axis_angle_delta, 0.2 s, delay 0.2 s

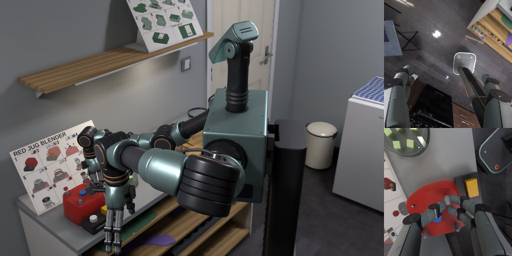R 654 -241 142, 0 0 -100, -73 68 0, 3, tips 0 -12 145, 12 12 147, -12 6 145. L 314 327 445, 0 0 -100, 0 -100 0, 126, tips 0 75 145, 12 -74 147, -12 -74 147. Base. Camera -14 1101 1158, 16 -87 -46, -98 -17 -2

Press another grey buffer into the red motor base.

right position: 0.2 0.3 -1.6; rotation: 0.98 0.17 -0.03 0.5; gripper: 0.0; thumb: 0.0 0.3 -0.1; index: 0.0 -0.5 -0.2; middle: 0.0 0.0 0.0
left position: 0.0 0.0 0.0
base: 0.0 0.0 0.0
